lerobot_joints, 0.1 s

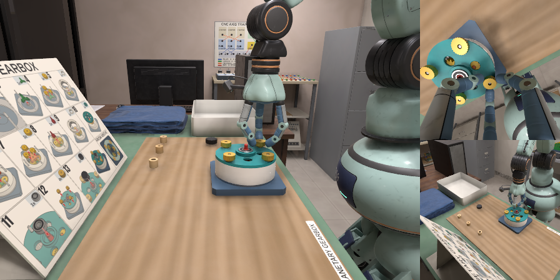R joints -20 5 137 -5 31 166, 284 109 92, 0 1 -100, -79 -62 0, 25, tips 0 -21 146, 18 10 145, -18 10 146. Torso joints 270. Base. Camera 286 726 288, 18 -93 -31, -98 -19 1
{"j1.pos": -19.9, "j2.pos": 5.2, "j3.pos": 136.5, "j4.pos": -4.9, "j5.pos": 30.6, "j6.pos": 165.6, "grip.pos": 18, "thumb_x.pos": 0.0, "thumb_y.pos": -21.0, "thumb_z.pos": 145.9, "index_x.pos": 17.8, "index_y.pos": 10.4, "index_z.pos": 145.4, "middle_x.pos": -17.7, "middle_y.pos": 9.9, "middle_z.pos": 146.0, "t1.pos": 270.2, "forward.pos": 0.0, "left.pos": 0.0, "turn_left.pos": 0.0}

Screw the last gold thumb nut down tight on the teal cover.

{"j1.pos": -19.9, "j2.pos": 5.1, "j3.pos": 136.5, "j4.pos": -4.8, "j5.pos": 30.8, "j6.pos": 163.5, "grip.pos": 19, "thumb_x.pos": 0.0, "thumb_y.pos": -22.1, "thumb_z.pos": 145.9, "index_x.pos": 18.1, "index_y.pos": 10.7, "index_z.pos": 145.4, "middle_x.pos": -19.7, "middle_y.pos": 10.9, "middle_z.pos": 146.0, "t1.pos": 270.2, "forward.pos": -0.1, "left.pos": 0.0, "turn_left.pos": 0.0}
